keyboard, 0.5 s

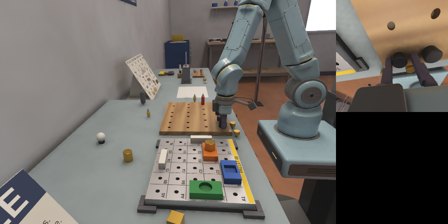R 191 344 682, 0 100 0, 12 0 99, 38. Base. Camera 359, -2 38 92, 100 5 0

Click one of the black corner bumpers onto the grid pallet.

> x17
